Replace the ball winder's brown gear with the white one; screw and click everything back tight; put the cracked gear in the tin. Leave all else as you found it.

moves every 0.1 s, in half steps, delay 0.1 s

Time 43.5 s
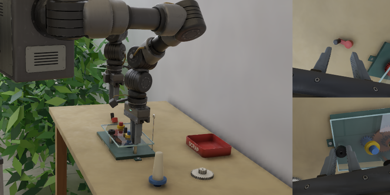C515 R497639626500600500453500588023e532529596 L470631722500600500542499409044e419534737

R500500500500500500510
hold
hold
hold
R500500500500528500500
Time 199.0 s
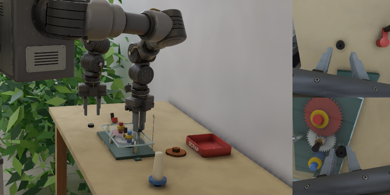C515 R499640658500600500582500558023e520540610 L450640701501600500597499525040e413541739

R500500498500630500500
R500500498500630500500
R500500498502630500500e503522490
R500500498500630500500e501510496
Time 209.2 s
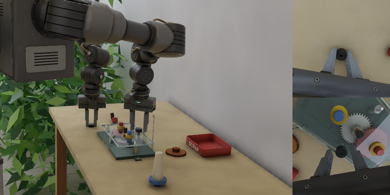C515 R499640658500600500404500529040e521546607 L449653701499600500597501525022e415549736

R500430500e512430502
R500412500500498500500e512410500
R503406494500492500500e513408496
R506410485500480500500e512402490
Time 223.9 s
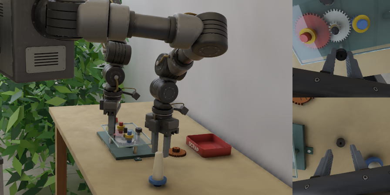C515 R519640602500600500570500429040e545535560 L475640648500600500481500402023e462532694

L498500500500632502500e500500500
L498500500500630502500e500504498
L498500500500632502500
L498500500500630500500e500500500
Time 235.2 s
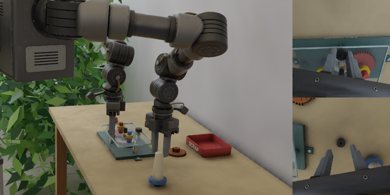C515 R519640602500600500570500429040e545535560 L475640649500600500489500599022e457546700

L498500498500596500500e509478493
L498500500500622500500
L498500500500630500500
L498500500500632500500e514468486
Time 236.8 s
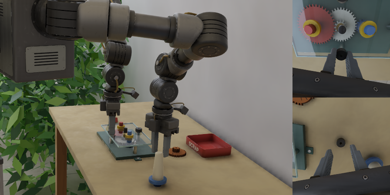C515 R519640602500600500570500429040e545535560 L475640649500600501504501400022e462532694

L500500500498632502500e500498500
L500500498500630502500e500500500
L500500498500630502500e500500502
L500500498500632502500
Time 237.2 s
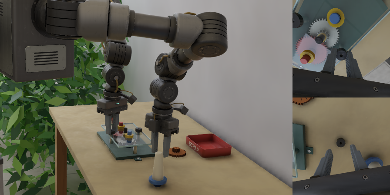C515 R519640602500600500570500429040e545535560 L475640649500600501425501434022e462532694

L498500498500632502500e500502500
L498500498500632502500
L498500498500630502500e497506504
L498500498499630504500
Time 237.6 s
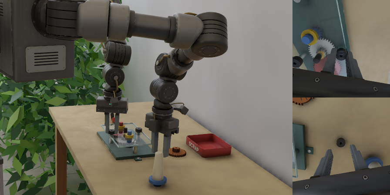C515 R519640602500600500570500429040e545535560 L475640649501600500404501528022e462532694

L498500498499624504500
L498500500502582502500
hold
hold
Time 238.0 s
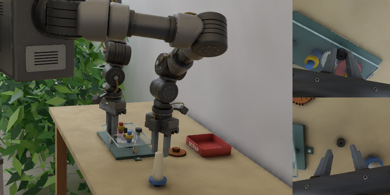C515 R519640602500600500570500429040e545535560 L475640649501600500442500581022e463530693

hold
L498500500502500502511
hold
hold
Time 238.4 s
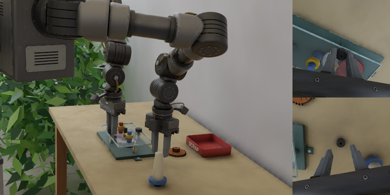C515 R519640602500600500570500429040e545535560 L475640649500600500445500583023e463530693

L500500500
L500500500500492500500
L500500500500450498500
L500500500500404498500
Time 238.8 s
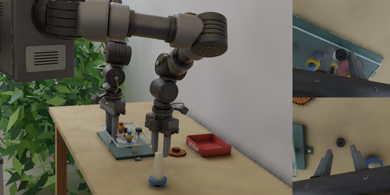C515 R519640602500600500570500429040e545535560 L475641648500600500443499582033e463530692

L500500500500378500500
L500500500500372500500
L500500500500370500500
L500500500500370500500
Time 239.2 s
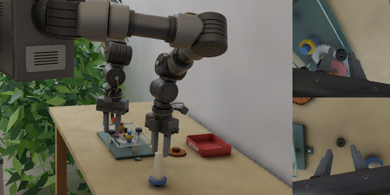C515 R519640602500600500570500429040e545535560 L475641648500600500401500512033e460537696

L500500500502372498500
L500500502502370498500
L500500500502368500500
L500500500500370500500
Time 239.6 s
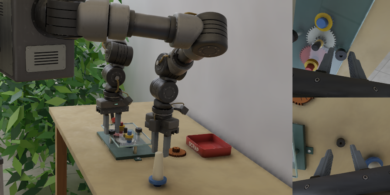C515 R519640602500600500570500429040e545535560 L475640648500600500420500440033e459541698

L500500500500372500500e493518505
L498500500500370498500e500500500
L498500500500370498500
L500500500500370500500e503496496
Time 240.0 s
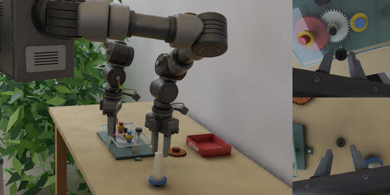C515 R519640602500600500570500429040e545535560 L475641648500600500508500400033e457545700

L500500500500370500500e503498496
L502498500502370500500
L500500500500370500500e500500500
L500500500500370500500
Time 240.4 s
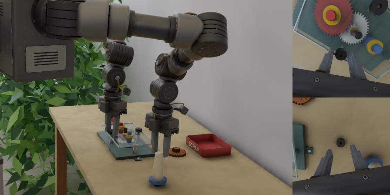C515 R519640602500600500570500429040e545535560 L475641648500600500582500443033e457546700

L498500500500370500500e505492495
L498500500500370500500e502496498
L500498500500370500500
L500500500500370500500e500498500
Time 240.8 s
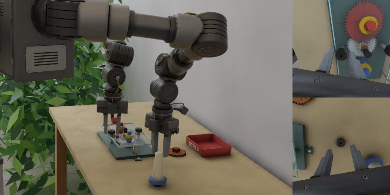C515 R519640602500600500570500429040e545535560 L475641648500600500596500528033e457545700

L500500500500370500500
L500500500502378500467e502496498
L498500500500420500500
L500500500500466500500
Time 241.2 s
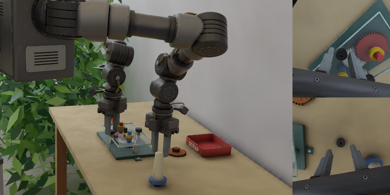C515 R519640602500600500570500429040e545535560 L475641648500600500551500586033e457546700

hold
hold
L498500498500500500500
L498500498500508500500
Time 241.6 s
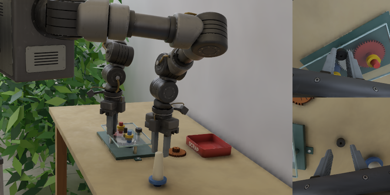C515 R519640602500600500570500429040e545535560 L475641649500600500537500593023e457545700

L498500498500550500500
L498500498500596500500e509478493
L498500500500622500500
L498500500500628502500
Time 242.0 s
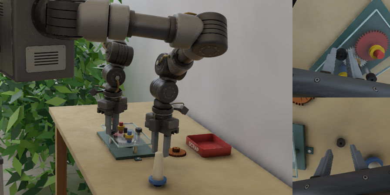C515 R519640602500600500570500429040e545535560 L475641649500600500579500562023e458542699

L498500500500630502500e512470488
L498500500500630502500
L498500500500630502500
L498500500500630502500e512470484
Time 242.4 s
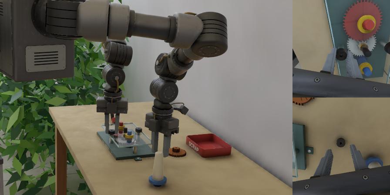C515 R519640602500600500570500429040e545535560 L475641649500600500598500478023e460537697

L498500500500630502500
L500500500500630502500e508482489
L500500500500630502500e505490491
L500500500500628500500e500500500
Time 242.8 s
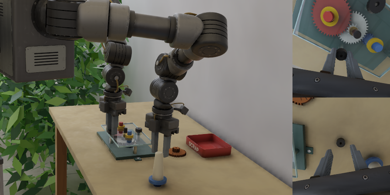C515 R519640602500600500570500429040e545535560 L475641648500600500554500416023e462533695

L500500500500632500500e500504498
L500500500500634500500
L500500500500634500500e500500500
L500500498500630500500e500502500
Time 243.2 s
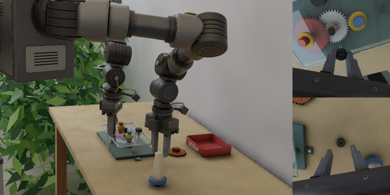C515 R519640602500600500570500429040e545535560 L475641649500600500459500409022e462532694

L498500500500630500500e497506504
L498500500500624500500
L498500500500584500500
L500500498500538500500
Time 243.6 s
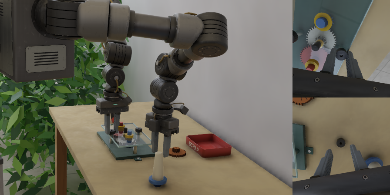C515 R519640602500600500570500429040e545535560 L475641649500600500408500462022e462532694

hold
hold
hold
L501500496500552502500e497510504
L501500496500602502500
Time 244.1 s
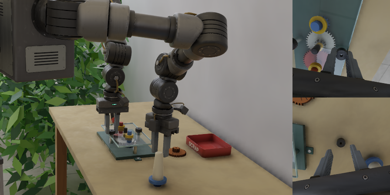C515 R519640602500600500570500429040e545535560 L475641649500600501406500465022e462532694

L498500498500632500500e497508504
L498498500498626500500
L500500502498584502500
L500500502500538502500
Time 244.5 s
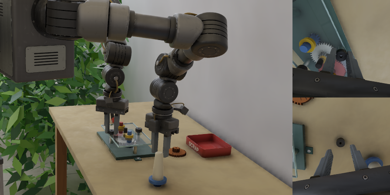C515 R519640602500600500570500429040e545535560 L475641648501600500407500537022e462533694

hold
hold
R500516500 L500500500500502500518
R500532502
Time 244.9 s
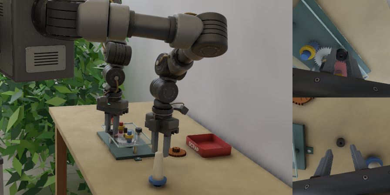C515 R519640602500600500570500429040e545536560 L475641648500600500414500551022e462532694

R500548502e494530511
R500552502
R500546500
R500534500500500500460
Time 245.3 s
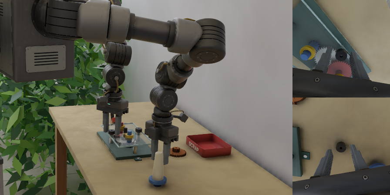C515 R519648602500600500570500429040e544540562 L475641648500600500414500551040e462532694

R500518500
hold
hold
hold
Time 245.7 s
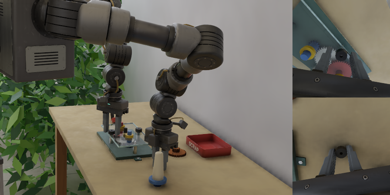C515 R519653602500600500570500429023e543544562 L475641648500600500414500552040e462532694

hold
L500496500
L500480502
L499462506500498500500
L496452530495490503500
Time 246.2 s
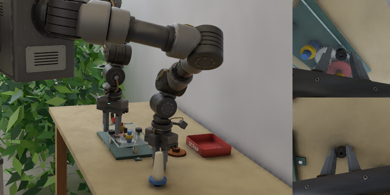C515 R519653602500600500570500429023e544544562 L475638649500600500414500552040e462529695

L492456557491480505504
L491470594485468506500
L488488613481460507500
L486500627479456507500
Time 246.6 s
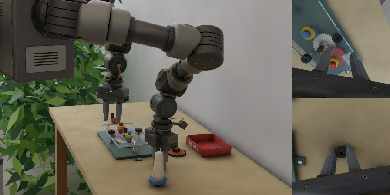C515 R519653602500600500570500429023e544544562 L474631662497600493407500537044e450524713

L486506627477454505500
L488508632477454503500
L490506630477454503500
L492506632478454501500
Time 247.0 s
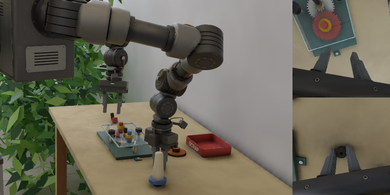C515 R519653602500600500570500429023e543544562 L471632687499597477400500507044e428527732

L494508630476454499500
L493510622478456497500
L495510610482460496500
L499518581487470494500
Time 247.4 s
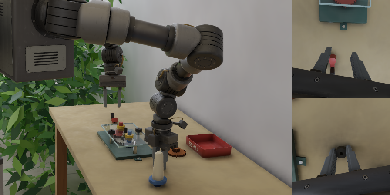C515 R519653602500600500570500429023e543544562 L470633710507593464402499480044e415530739

L503526549491478495500
L506530515
L506528499
L505518493
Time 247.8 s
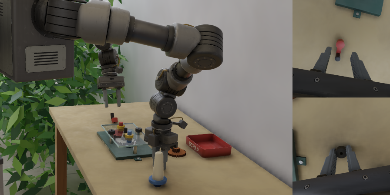C515 R519653602500600500570500429022e544544562 L470638721516590459407500464044e409537741

hold
hold
hold
hold
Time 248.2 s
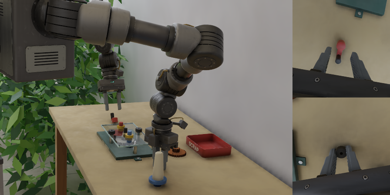C515 R519653602500600500570500429022e544544562 L471640720516590459407500464044e410538740

R498482502500490500500
R493464505500476500500
R486456516502448500500
R478458525500422500500e501470524
